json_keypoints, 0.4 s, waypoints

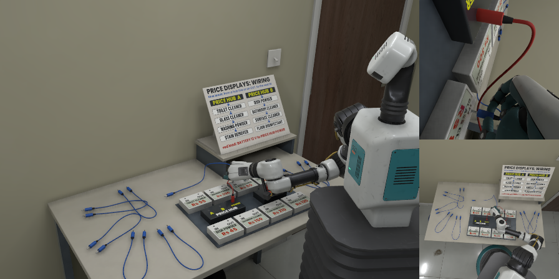R 357 -479 58, 14 -84 -53, 99 14 5, 1, tips 17 34 106, 19 56 108, 6 45 63, -10 43 56, -22 42 51. Base. Camera 565 958 899, -7 -90 -42, -100 7 2
{"arm": {"points": [340.0, -378.4, 121.8, 346.8, -480.1, 57.7, 367.6, -477.1, 58.6], "thumb": [17.4, 34.4, 106.1], "index": [18.6, 56.0, 107.8], "middle": [6.5, 44.9, 63.1], "ring": [-9.9, 43.1, 56.1], "little": [-21.9, 42.0, 50.9]}, "base": [0.0, 0.0, 0.000]}

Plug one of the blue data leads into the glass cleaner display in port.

{"arm": {"points": [338.5, -376.4, 112.2, 347.3, -480.0, 51.5, 367.1, -477.2, 52.8], "thumb": [21.2, 59.8, 88.1], "index": [23.8, 33.0, 88.9], "middle": [6.5, 44.9, 63.0], "ring": [-9.9, 43.0, 55.7], "little": [-21.3, 41.4, 50.8]}}
